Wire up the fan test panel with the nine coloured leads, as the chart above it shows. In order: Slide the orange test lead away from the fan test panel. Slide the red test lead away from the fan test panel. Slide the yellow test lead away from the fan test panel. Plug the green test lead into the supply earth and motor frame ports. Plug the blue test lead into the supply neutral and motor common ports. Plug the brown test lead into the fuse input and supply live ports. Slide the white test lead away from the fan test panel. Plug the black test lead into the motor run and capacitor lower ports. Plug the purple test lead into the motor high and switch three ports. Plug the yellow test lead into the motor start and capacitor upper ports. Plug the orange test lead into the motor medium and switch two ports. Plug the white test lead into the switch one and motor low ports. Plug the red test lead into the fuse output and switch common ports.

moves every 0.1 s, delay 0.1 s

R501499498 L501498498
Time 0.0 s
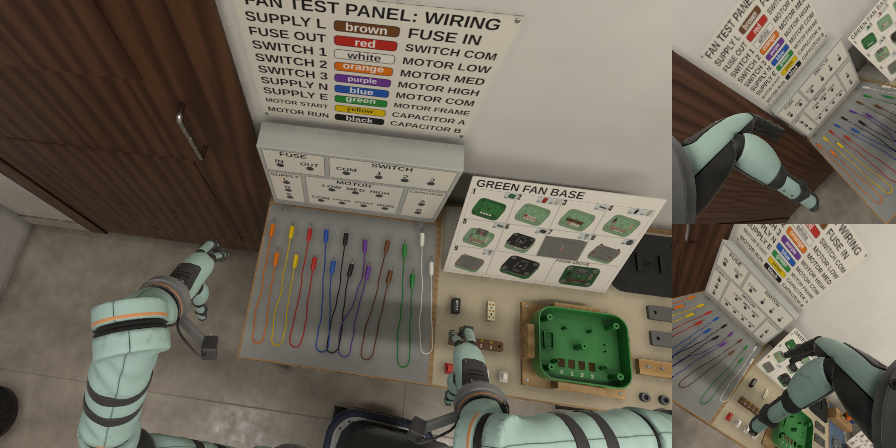C569 R543680260500600499521501598081t513490603i518589604m503590605e609660233 L450668290500600500479500402080t513510603i518411604m503410605e421680227

B501504501
B504515503
B508528506
B511540509
L491503503 B513549511
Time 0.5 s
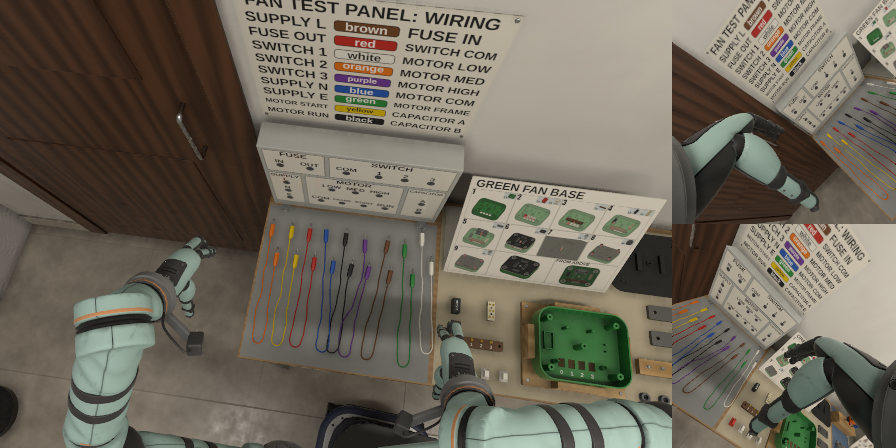C569 R532680265499600500519501598081t513490603i518589604m503590605e597660240 L439668293500600500481500402080t513510603i518411604m503410605e409681231

B515554512
B515555512
B514553511
B513546510
B510536508
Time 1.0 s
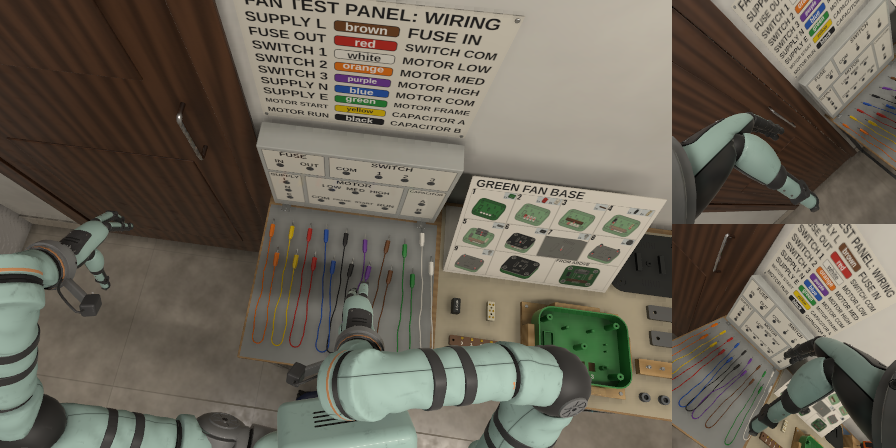C569 R499680279500600499515501599081t513490603i518589604m503590605e568660256 L405669304501600500485500401080t513510603i518411604m503410605e380680239

B506524505
hold
hold
R506498497
hold
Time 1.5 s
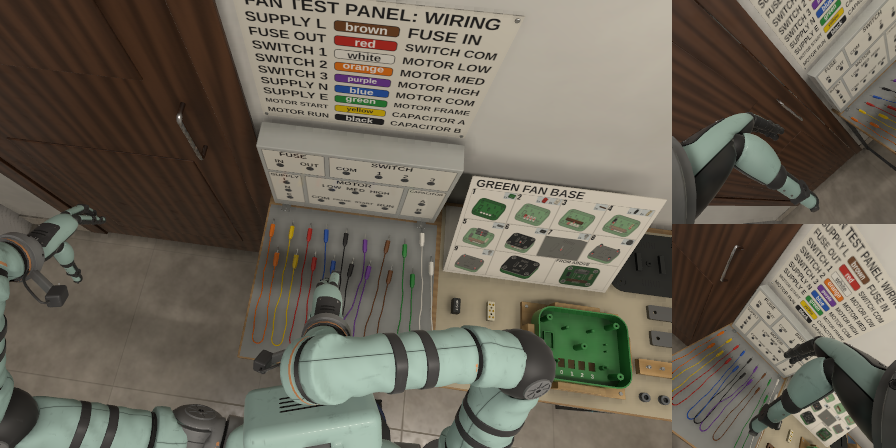C569 R495680281500600500514500599081t513490603i518589604m503590605e562660259 L401668304500600500486500401080t513510603i518411604m503410605e374680240

hold
hold
hold
hold
hold
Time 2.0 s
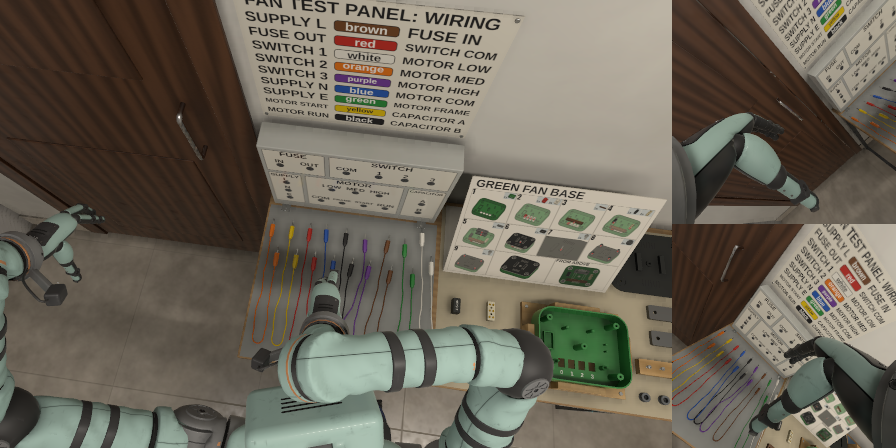C569 R494680282500600499514501599081t513490603i518589604m503590605e561660259 L399668305501600500486500401080t513510603i518411604m503410605e374680240

hold
hold
Li499500500m500506500
Li498500500m500528495
Li496500500m501547477
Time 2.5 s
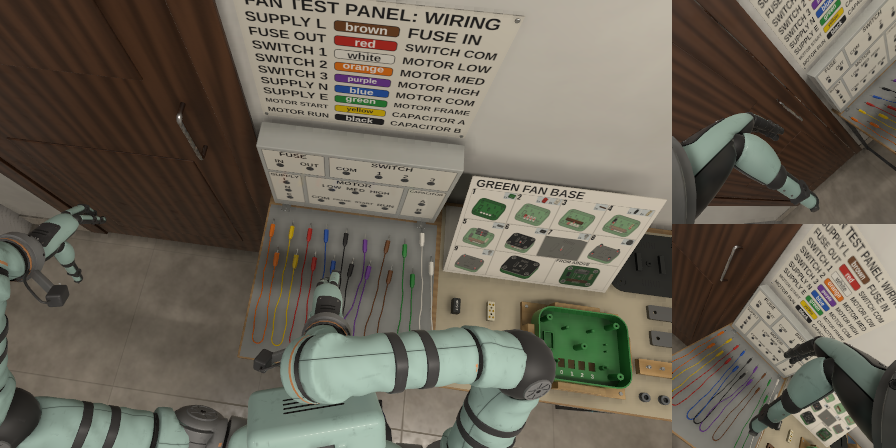C569 R494680282500600499514501599081t513490603i518589604m503590605e561660259 L399668305501600500486500401080t513510603i517411604m503414605e374680240

Li496500500m502544463
Lm503525466
hold
Lm500502493
Lm500500495
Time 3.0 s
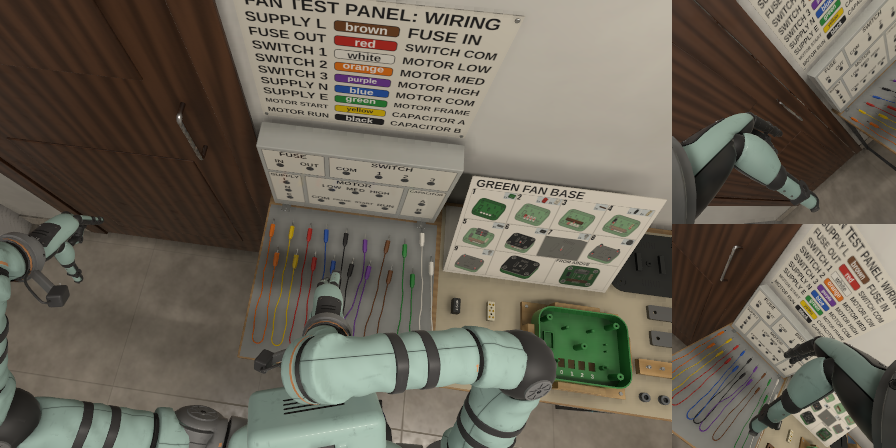C569 R494680282500600499514501599081t513490603i518589604m503590605e561660259 L399668305500600500486500401060t513511603i513412604m505463566e374680240

hold
Ri499500500m500494500
Ri497500500m500472495
Ri496500500m501453477
Ri496500500m502456463
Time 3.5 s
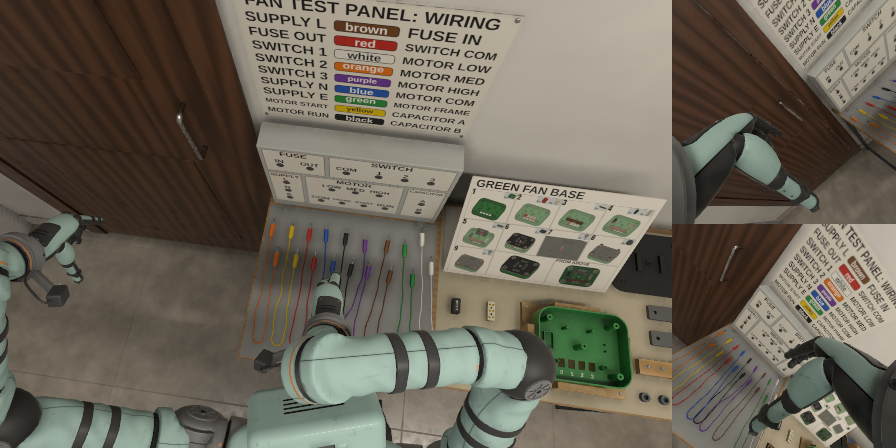C569 R494680282500600499514501599073t513490603i515589604m502562600e561660259 L399668305500600500486500401060t513511603i513412604m505463562e374680240

Rm503475466
hold
Rm500498493
Rm500500495
R501498498 L501497498
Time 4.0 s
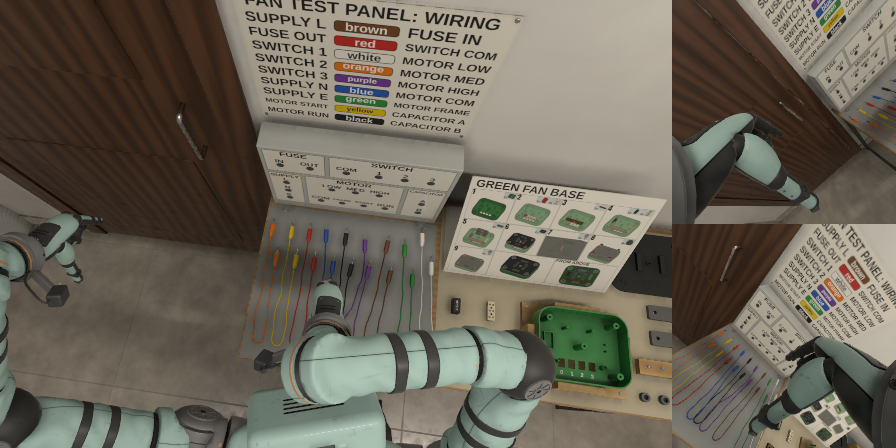C569 R494680282500600499514501599060t513489603i513588604m505537566e561660259 L399668305500600500486500401060t513511603i513412604m505463562e374680240

R501492496501500500500e503484483 L501491496e503487488
R501483495e504468468 L501483494501500500500e507472477
R501477494e503464468 L501476493e507466477
R501479496e501468477 L501479496e505468485
R502485502e501477486 L501487502e503476492
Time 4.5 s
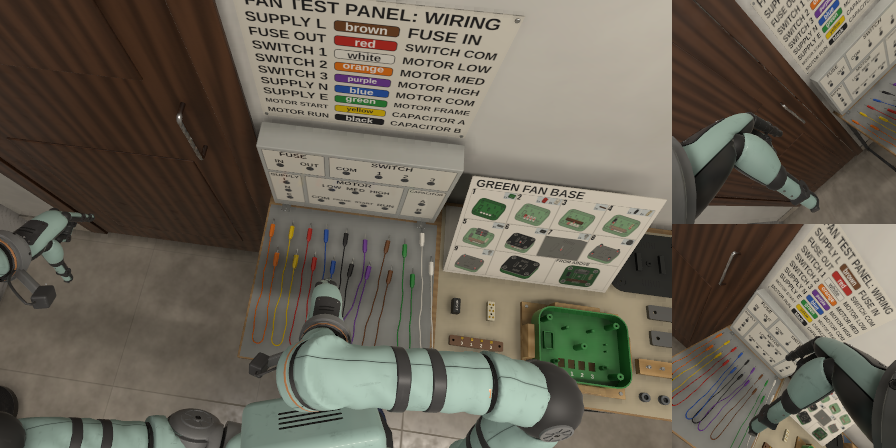C569 R494672280500600500514500599060t513489603i513588604m505537562e562645245 L399659303500600501486501401060t513511603i513412604m505463562e377667231

R502495506499500500500e501489492 L501496506499500500500e502488498
Re500497497 L501501505
R501500502
hold
hold
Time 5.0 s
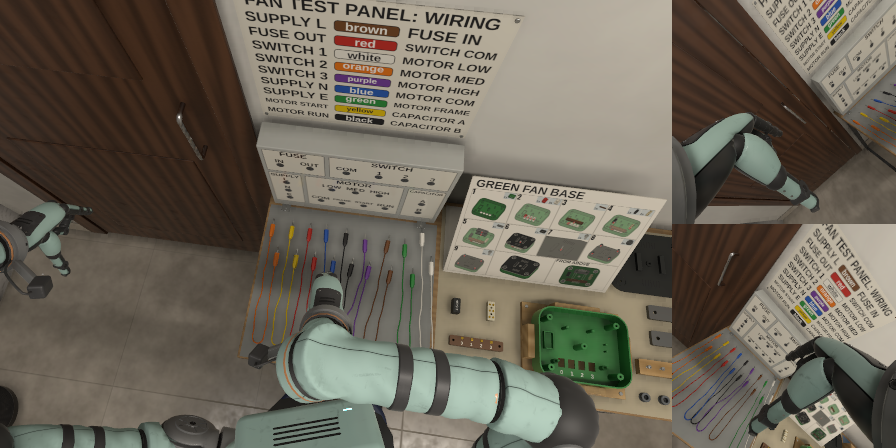C569 R494671282500600499514501599060t513489603i513588604m505537562e563642243 L399659306500600500486500401060t513511603i513412604m505463562e378664230

hold
L500500499
L498505503500501499500e497503501
L495513507501502498500e494507500
L493521511502504498500e489512501
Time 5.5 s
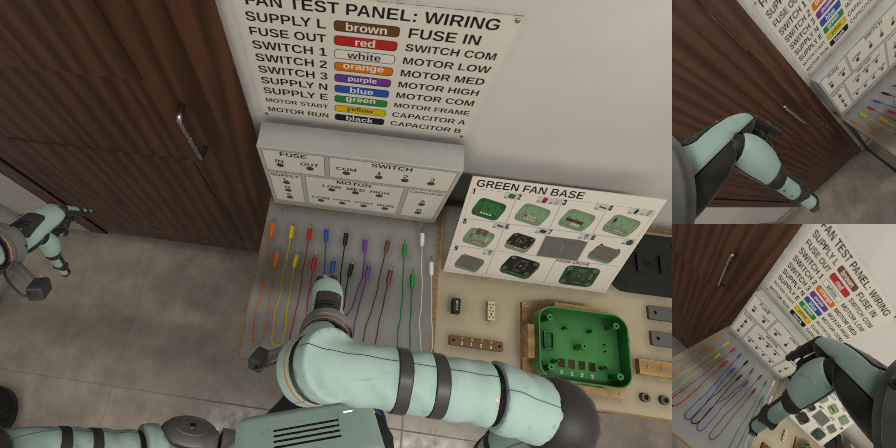C569 R494671282500600499514501599060t513489603i513588604m505537562e562642243 L398662307502600501484501401060t513511603i513412604m505463562e376665230

L494529515502506498500e486516503
L497537519502508497500e484519505
L504546522503511497500e483524508
L513553525504514497500e484527513
L525557527505517498500e486528518
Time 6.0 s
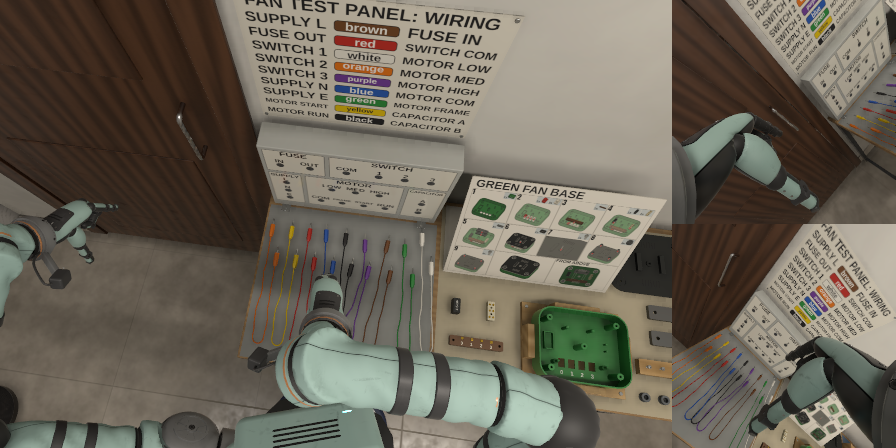C569 R494671282500600499514500599060t513489603i513588604m505537562e563642243 L398683317507600504469506405060t513511603i513412604m505463562e369674232

L536560526507521500500e488527522
L540563522510526504500e491525524
L539563518513530511500
L539561513517532515500
L539558507519533516500e502513522
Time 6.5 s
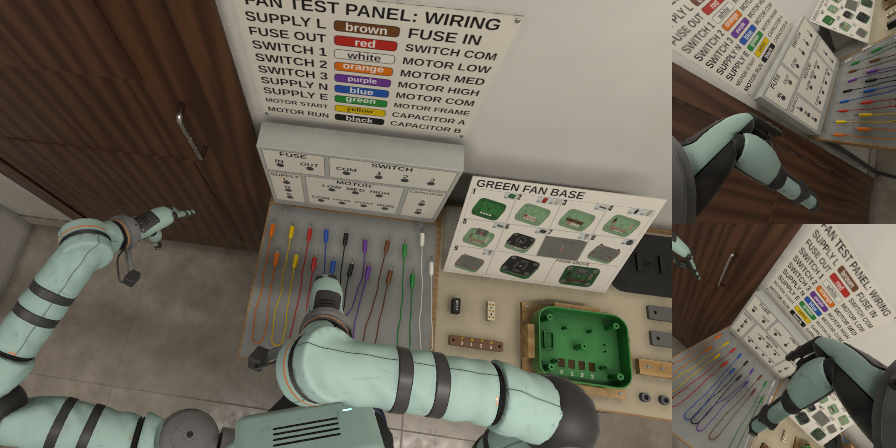C569 R494671282500600499514500599060t513489603i513588604m505537562e563642243 L417718331502598519428514432060t513511603i513412604m505463562e364688244

L540551500519533515500e503510521
L542543494519533513500e504508521
L539535489518530511500e505506519
L534528487517526509500e505503516
L528521486514522506500e505502513
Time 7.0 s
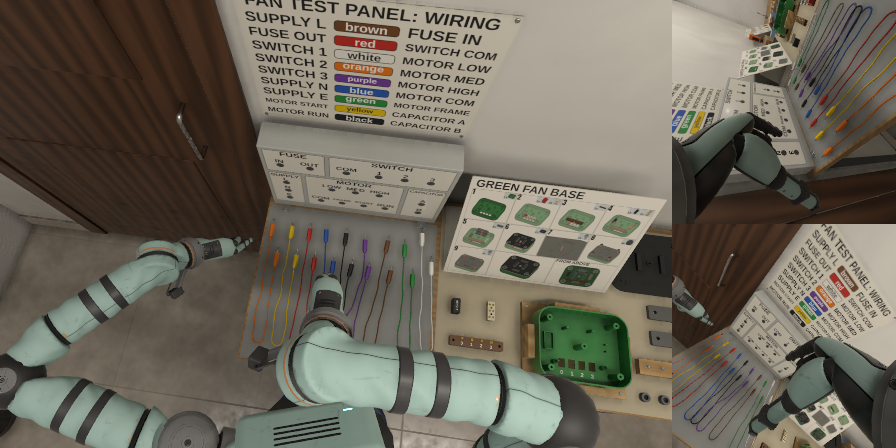C569 R494671282500600499514501599060t513489603i513588604m505537562e563642243 L440745330501583556400505495060t513511603i513412604m505463562e366693256

L522514487510517504500e504501510
L515508491507511503500e503502508
L508503495503506501500e502500505
hold
L501498498500500500500
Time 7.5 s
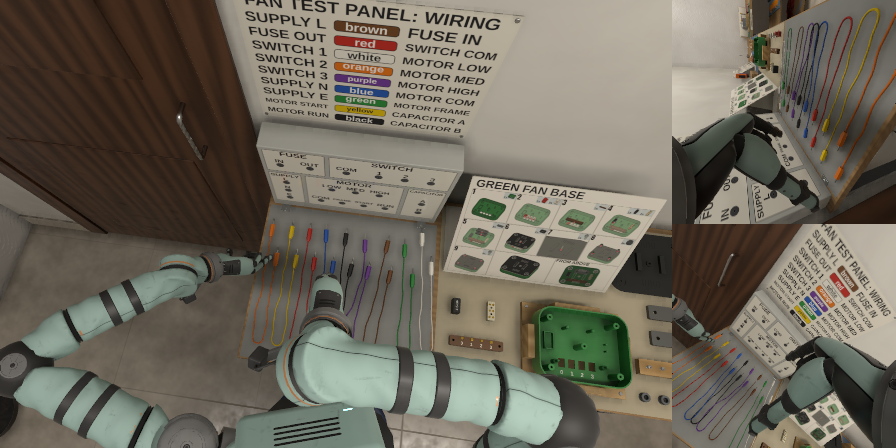C569 R494671282500600499514501599060t513489603i513588604m505537562e562642243 L447750327509577563401500514060t513511603i513412604m505463562e367693259

hold
hold
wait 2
L501497498
hold
hold
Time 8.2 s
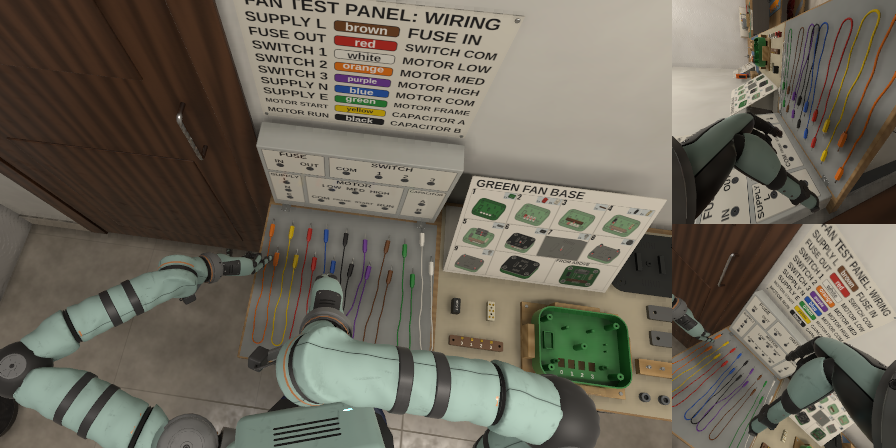C569 R494671282500600499514501599060t513489603i513588604m505537562e562642243 L447749326509577563401500514060t513511603i513412604m505463562e367693259

hold
R500499499500500501500
R498503499498500503500e501502503
R493509499495499506500e501504506
R488514500493499510500e501506510
R483519499489500514500e502508513
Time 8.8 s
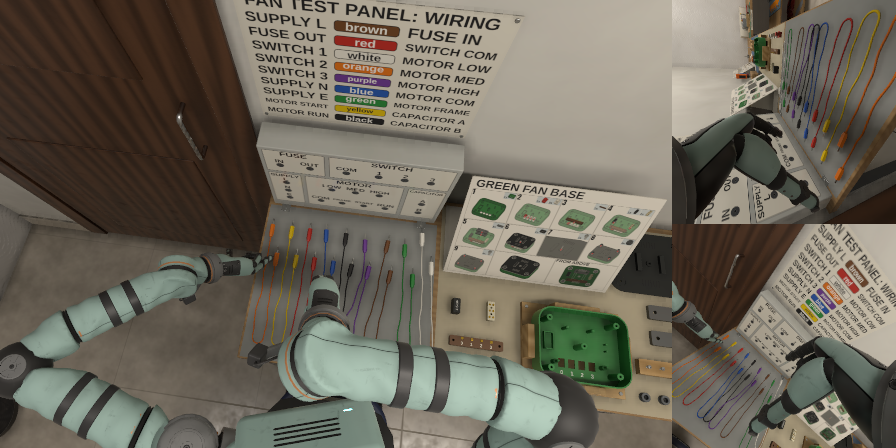C569 R490675282491599493513508599060t513489603i513588604m505537562e563643245 L447749326509577563401500514060t513511603i513412604m505463562e367693259

R477523497485501518500e502510517
R471524494481504523500e503513520
R467523490475507528500e505516522
R464520487469511532500e506519523
R462512488463517534500e507522525
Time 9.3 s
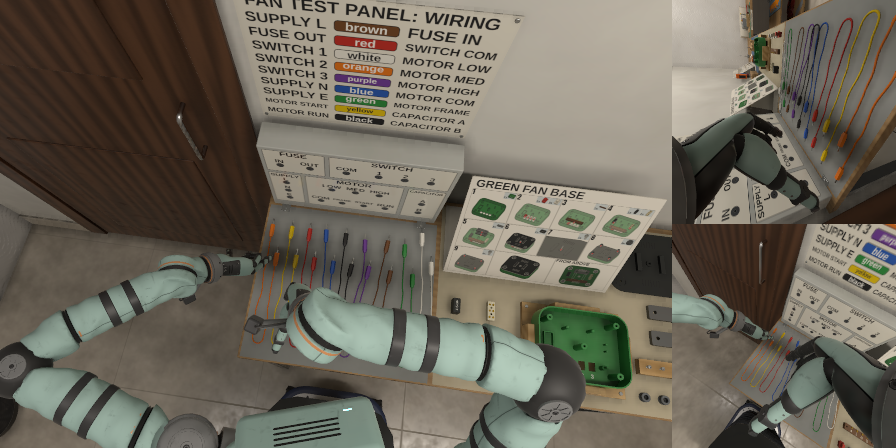C569 R471687277447575459509553585060t513489603i513588604m505537562e564650255 L447749326509577563401500514060t513511603i513412604m505463562e367693259

R462503491456523536500e507525526
R464496499450529536500e507526525
R470490512444534534500e509530525
R479490527438538531500e510533525
R490496542434540528500e510535524
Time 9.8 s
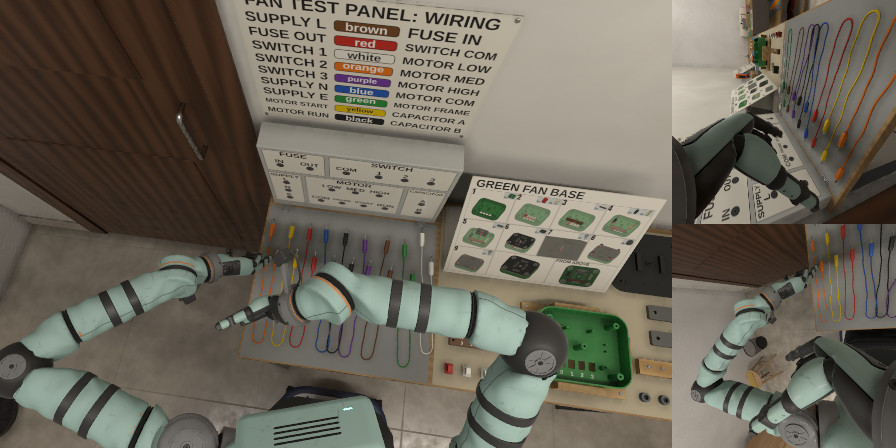C569 R452684280405492471488598513060t513489603i513587604m505537562e567661266 L447749326509577563401500514060t513511603i513412604m505463562e367693259

R500508554432542525500e510535521
R511524560432544522500
R521541560434544518500
R529555552437543515500
R534565540442541512500
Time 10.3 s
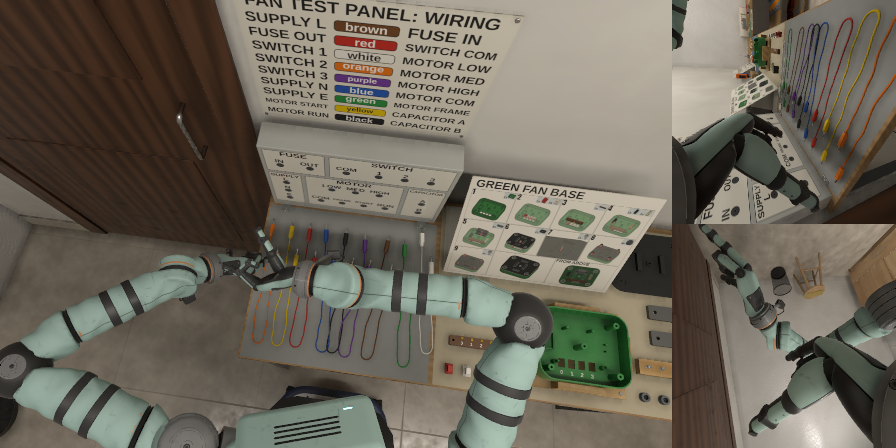C569 R459700317441493580423534446060t513489603i513588604m505537562e573682277 L447749326509577563401500514060t513511603i513412604m505463562e367693259

R537569527447539509500
R537569514453536505500
R535564504460532502500e504523505
R531554496467528500500e503520504
R527544491474523499500e503514502
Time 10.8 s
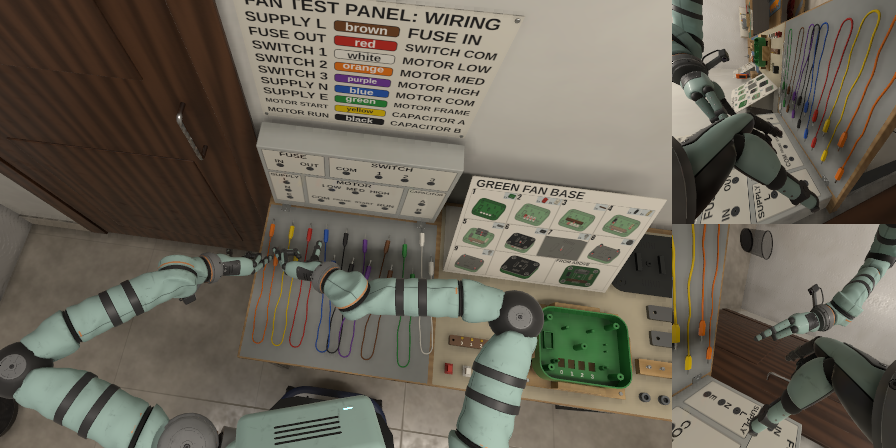C569 R480739324495562579400498495060t513489603i513588604m505537562e576697281 L447749326509577563401500514060t513511603i513412604m505463562e367693259

R521532490481517499500e503510501
R514520492487511499500e501508501
R507509495493506499500
R503502498
hold
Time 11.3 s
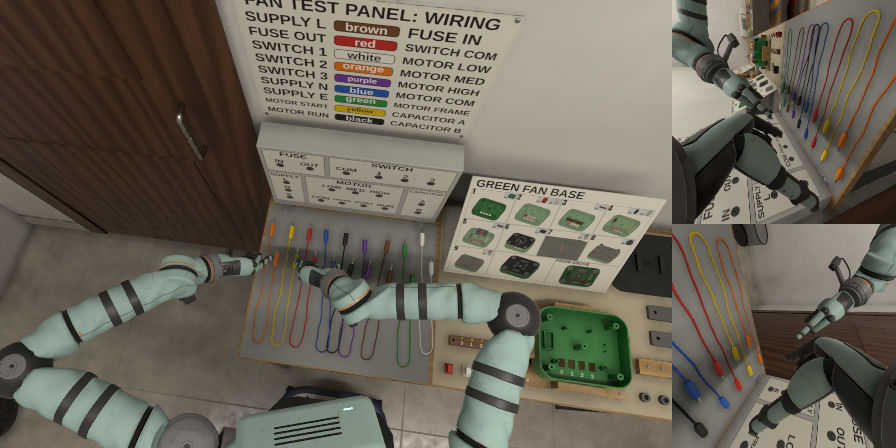C569 R487750321509577563401500514060t513489603i513588604m505537562e577700281 L447749326509577563401500514060t513511603i513412604m505463562e367693259

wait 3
R501498498
R501497498
R501497498
hold
hold
R497502501t500501500i500499500 L502502504t500499500i500501500
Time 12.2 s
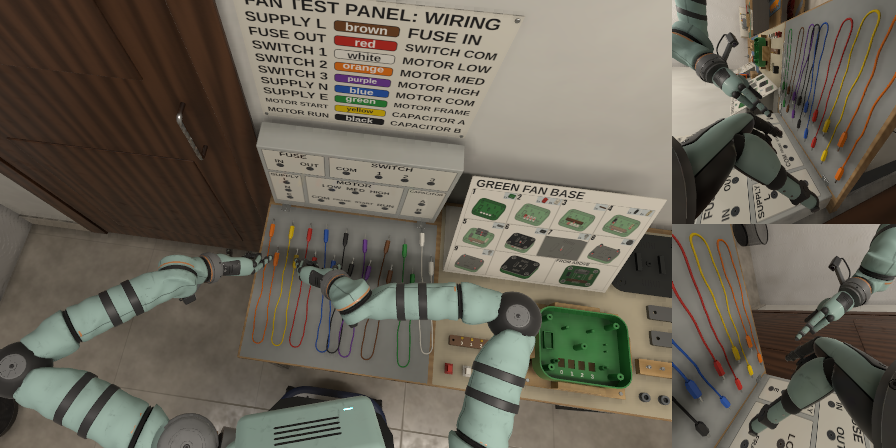C569 R487749321509577564401500514060t513489603i513588604m505537562e577700281 L447749326509577563401500514060t513511603i513412604m505463562e367693259

R492507504t500506501i500494500 L502507511t500494501i500507500
R484513509500499500500t500509499i500488493 L504513520t500491499i500512493
R476518513t500512494i500489490 L506518529t500488494i500511490
R468521513501499500500t500513488i500489487 L508521533t500487488i500510487
R463522512t500511488i501490492 L509521533t500489488i500510492
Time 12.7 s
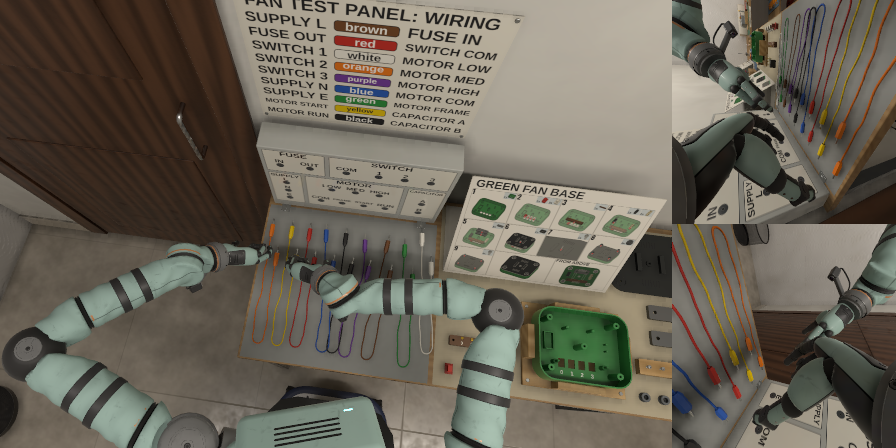C569 R480755325509577563401500513044t513499603i513574600m505537562e570705284 L449755336509577563401500514044t513501603i513426600m505463562e370697267

R461522510501498500500t500511492i501489496 L510521531501500501500t500489492i500511496
R463522509t501511496i501491499 L510521528t501489496i501510499
R473521510500499501500t501510498 L509521524501500500500t501490498i501506499
R484518512t501510499i500495499 L508519519t501490499i501506499e515519517
R492513510501499501500t500504500i500498499 L507513513t500497500i500502499e512513513
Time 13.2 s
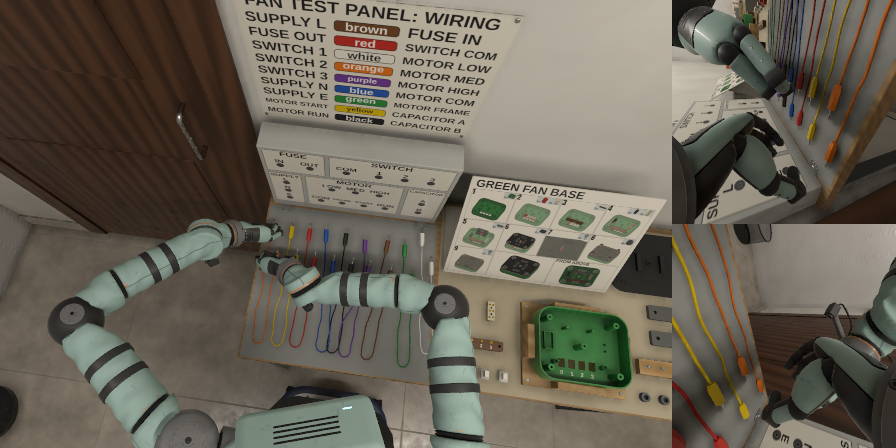C569 R459770333508577563401501511018t514518590i514560592m505537562e548717287 L454770354510577563401500515018t514482590i514440591m505463562e381709283

R497508506t500503499i501492497m500500498 L505507508t500497499i501508497m500500498
R499503502t500497500i501497500m500499500 L503503503t500503500i500502500m500501500
Rt500501500i500499501 Lt500498500i500501501m500500501
Rt500501500i500499501m500500501 Lt500498500i500501501m500500501
Rt501510497i501491496m500500498 Lt501489496i502510496m500500498
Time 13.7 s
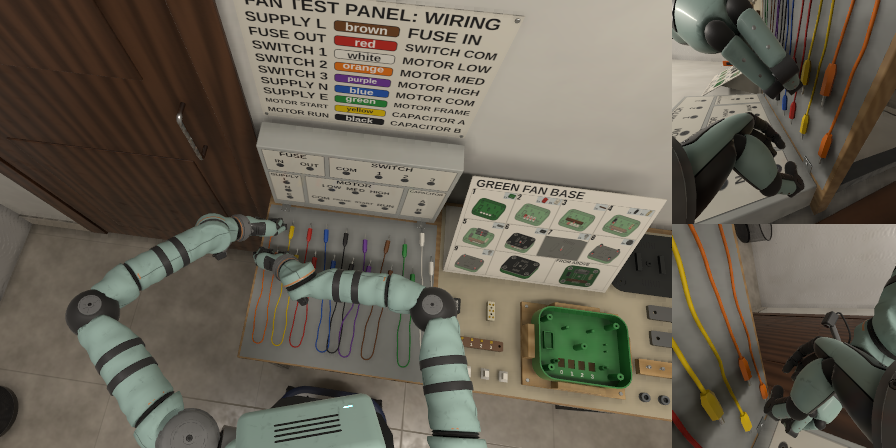C569 R457773336507577564401500510012t514521590i515555591m505536562e546719287 L455773357509577564401500515012t514479590i515445591m505464562e383711285

R501499499t500501500i500499500m500501500 Lt500499500i500501500m499500500
R501502499t500500501i499503501m500500501 L500502498t500501501i499497501m500500501
R501506498 L500506496
R501513497500501500500 L499512495500499500500
R501518497500502500500i500501500 L498517495500498500500
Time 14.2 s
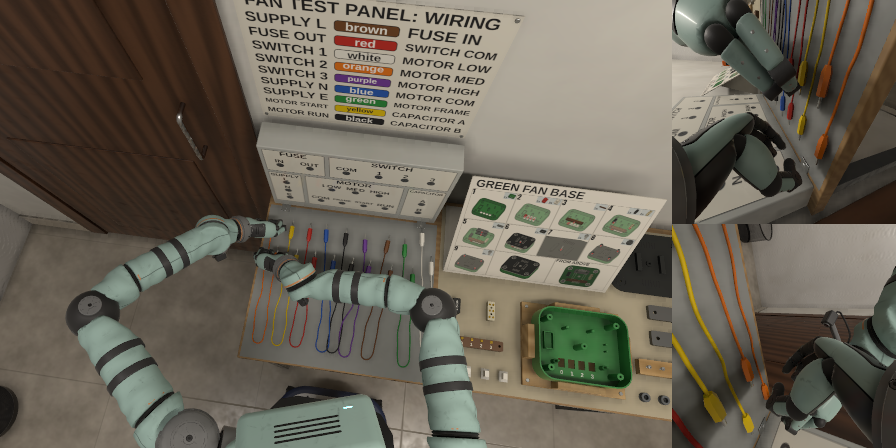C569 R457776336507577564401500511010t514524591i514555591m505537563e546722287 L455776357509577564401500514009t514476590i515445591m505463563e382713284

R501518498 L499518496
R501516498e496510497 L500517497
R501513498 L500513497
R501510498 L501509498
R501507498 L501506498
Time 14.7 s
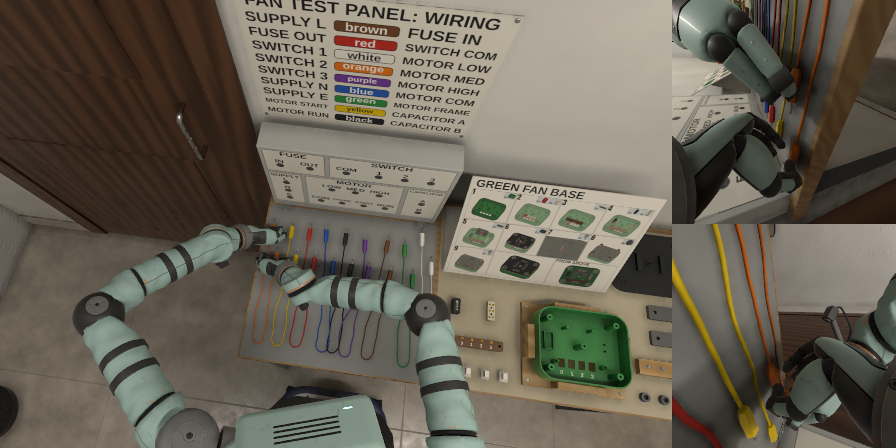C569 R458785335508577564401500512010t514524591i515556591m505536563e544727286 L454785356508577564401500513010t514477591i514445591m505463563e383718285

R501504499 L501503498
L501501498
hold
Lt501500500
hold
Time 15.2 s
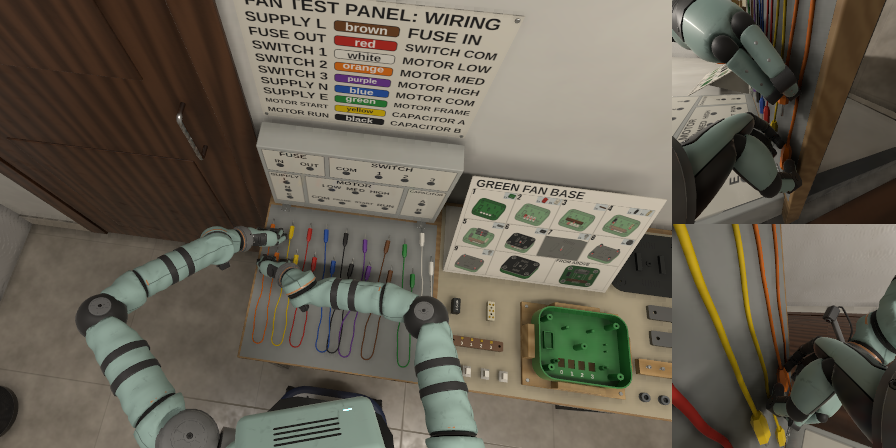C569 R458787335508577564401500512010t514524590i515556591m505536563e544729285 L454787356508576564401500513010t514477590i514445591m505463563e383719285

Rt501503500i500498500 Lt501497500i500502500
Rt501505500i500495500 Lt501495500i500504500
hold
Ri501495500 Li501504500
Ri500495500 Li501504500
Ri500497500 Li501504500
Rt501504497i501493497m500500499 Lt500499500i500504500
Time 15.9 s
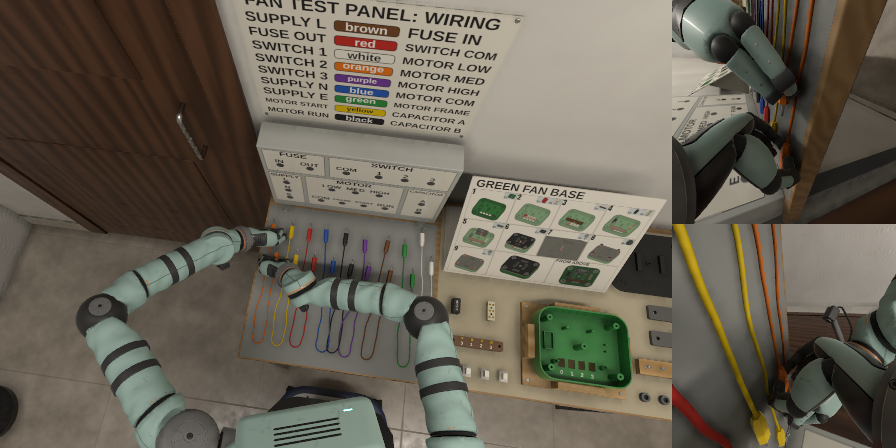C569 R458787335508577564401500512003t514528591i515551592m505536563e544729285 L454787356508576564401500513004t514472590i515448591m505463563e383719285

Rt502513493i503486492m500500497 Lt500500499i500503499m500500499
Rt503519488i505481487 Lt502492495i502509495m500500498
Ri504482488m500500497 Lt502484491i503515491m500500497
Ri504482488m500500497 Lt503483490i504516490m500500497
Lt503482490i503517490m500500497
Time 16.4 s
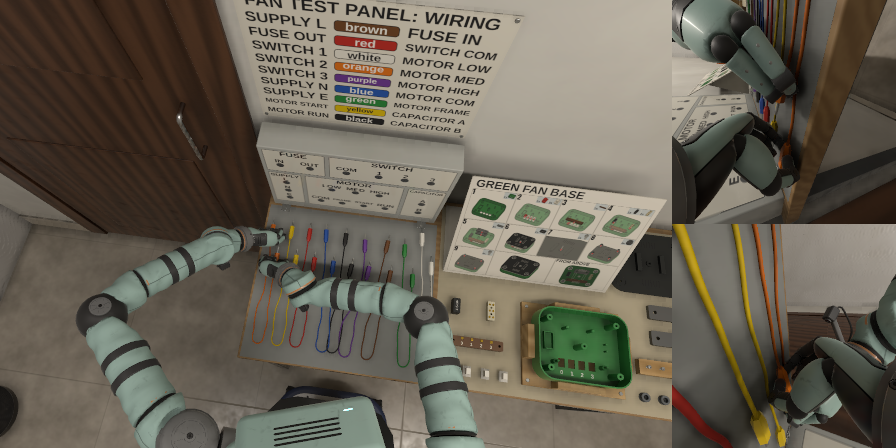C569 R458787335508577564401500512000t515529590i515548591m506537559e544729285 L454787356508577564401500513001t514471589i516451590m505463560e383720285

Rm500500497 Lm500500497
Rt502519489i504482488
Lm500500497
Ri504481487m500500498
R501499498 L501500498
R500498496 L501499496m500500498
